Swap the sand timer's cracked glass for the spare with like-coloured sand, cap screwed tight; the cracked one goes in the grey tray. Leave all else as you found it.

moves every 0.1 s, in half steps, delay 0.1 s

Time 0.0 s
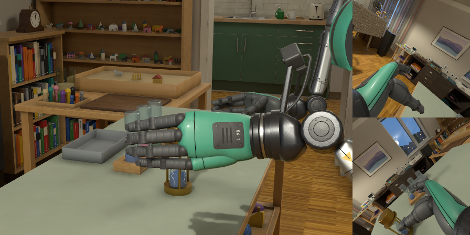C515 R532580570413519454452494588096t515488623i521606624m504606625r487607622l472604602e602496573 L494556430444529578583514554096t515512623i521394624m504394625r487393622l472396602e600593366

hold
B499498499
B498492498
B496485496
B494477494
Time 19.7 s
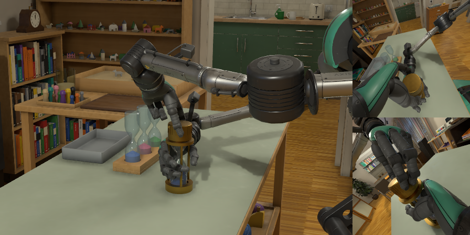C515 R505604538540522411409499459021t515531622i521584627m502550626r487566621l473571609e585581620 L500584544538593500500500400063t515492624i524414626m507414625r490460566l478461559e540546465

Rm502486492r500499500
hold
Lm500502500
Rt499506499m499493497r500501500l500498500 Lt500497500i500499500m500501500
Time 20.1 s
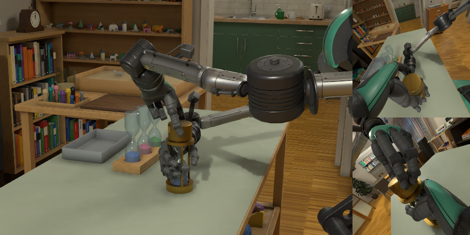C515 R505605538540523411409500459021t516531622i521584627m505549625r487566621l472571609e585581620 L500584544538593500499500400063t515492624i524414626m506414625r490460566l478461559e540546465

Rt499505499i500501500m499495497 L497500503t500495500m501500500
R498502498500500502500m499493497l501498500 L497500505t500495500
Rt500504500i500502500m501489494 Lt500495500
Ri500501500r500499500 L500500502t500496500
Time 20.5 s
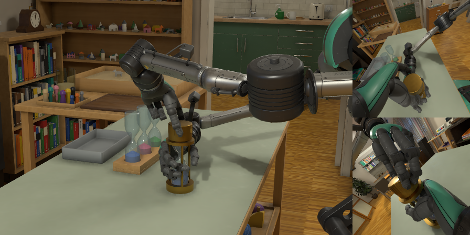C515 R505605538540523411409499459021t515531622i521585627m504549625r487567621l472570609e585581620 L499584545538593500500500400059t515488624i524413626m506414625r490460566l478461559e540546466

Rm502490495 L500500500500498500500t500496500
Rm502493497 L500500500500496500500t500501500
R499504496500502498500t499506499m502491495 L500500500500482500500t500497500i500502500m500503500
R499502496500504498500 L500500498500462500500t501490499i499505500m500506499r500499498l501500498e497504432
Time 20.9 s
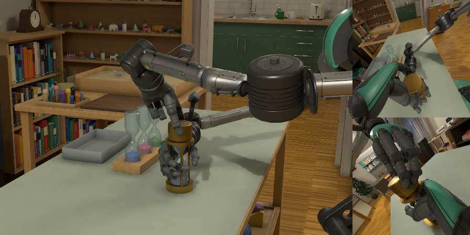C515 R505605538540523411409498459024t516529623i521586627m504549626r487566621l472570609e585581620 L499584545538593500501500400056t515485624i524413626m507414625r490460566l478461559e540546465

R499502494500506500500 L500502492500436502500t501483498i499508500m499509499r500500497
R497502493500508500500 L502502490500416502500t502483497i499507500l501500497
R499502496500508498500 L504500493502412500500t502482496i499510499m500509498r500500497
R499502496500508498500 L507500497502418500500m500509498r500500497l500500498e511458433
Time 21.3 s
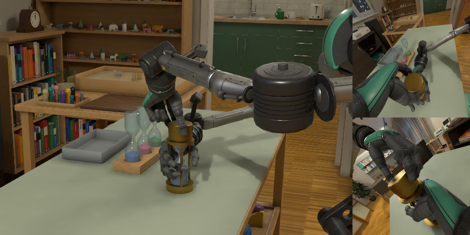C515 R505605538536523410407498463023t515529623i521586627m504549625r487566621l472570609e586582621 L499584544533593515544499410050t515482624i524416626m506418625r490460563l479461557e540546446

R499502496500508500500 L506500499502422500500l500500498
R499502496500508500500 L506500499500422500500t501482497m500508499r500500497l500499498e504468480
R499502496500508498500 L505500497500422500500t501481497l500499498
R497502495500508498500 L502498498500414500500
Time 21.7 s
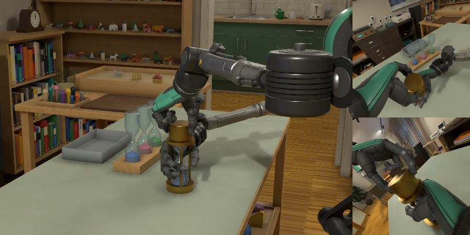C515 R504605537531523408405498468023t515529623i521586627m504549625r487566621l472570609e589581622 L500584544516593533590500456050t515483624i524417625m506419625r490460560l479460554e542537436

R497502495500508500500t501506499m501492496r500501500l500500501 L502498500500404500500r500499498l500499498
R498502498500510500500 L504498501502398502500e485488577
R498502498500510500500 L502498502499396504500
R499502496500510500500 L502498502498402502500r499499498l500499499
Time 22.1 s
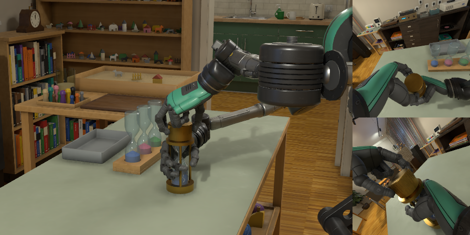C515 R504605537526523406404499473023t515530622i521586627m505549625r487567621l472571609e590581622 L501584544495592538599499516050t515483624i523417625m506420625r490459558l478459552e540536445

R499502496498510500500 L502498502498412502500e501504605
Rt499504500r500499500l500499499 L500498500498438502500
R500502498500504500500 L498500498498472502500m500506499r500498499
hold
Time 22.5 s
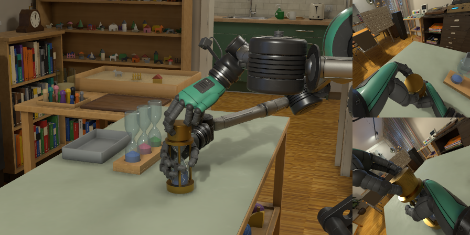C515 R503605537521523405402499478023t516530623i521586627m505549625r487566621l472570609e591581623 L501584544473592528571499570050t514484624i523418625m506420625r490458556l478458551e539536465

hold
Lt502481497i500507500
L496500499498504500500t501491499i500503500m500503499
R502502500500500500500 L494500499498512500500t500501500i500499500m500499500
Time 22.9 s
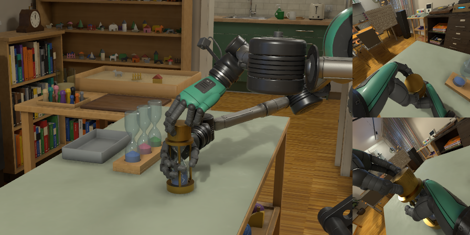C515 R503605537520523405402499479023t516529623i521586627m505549625r487566621l472570609e591581623 L501584544473592528571500570050t514484624i523418626m506420625r490457556l478458551e539536464

R502502498500498500500 L494500499498530500500
R502502498500496500500t498505499m500493496r500501500l501500500 L495502497498550500500t500501500i500498500m500498500
R500500498500494500500m500492496 L493502496498574498500i500497500m500497500e500492418
R500500500500492500500 L493502496497592497500t500501500i500496500m500496500e506494401
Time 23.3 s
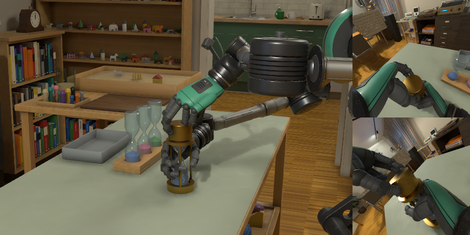C515 R504605537523523406403499476023t515529623i521586627m505549625r487566621l473570609e591581623 L500584545482592534588500547055t514488624i523417626m506419625r490457556l478458551e539535453

R500500500498492500500 L493502496498598498500t500504500r500502503l500500502e512504408
R498500500498492500500 L492500498500596498500t500505500i500499500r500501503l501502505e515508425
R498500500500492500500 L494500501500590498500t501504500i500501500r500502506l501503505e511502451
R500502500500492500500t501506499r500499500 L494500501500582500500t501501500r500501503l501502505
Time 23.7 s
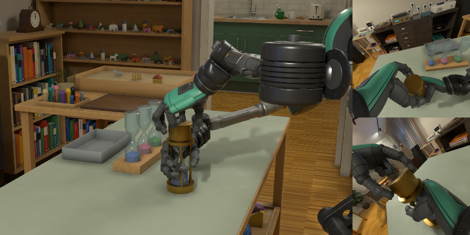C515 R504605537528523407404499470023t515529623i521586627m505548625r487567621l473570609e589581622 L500584544508593536598500479063t514492624i523413625m506415625r490458558l478459554e542536438

R500500500500492500500 L491498502502576500500r500503504l500500503
R498500500500492498500 L493498505502574498500r500502503l500500502
R498500500500492498500 L495498505500576498500r500501503l500500502
R500500500500492500500 L495498505500582498500
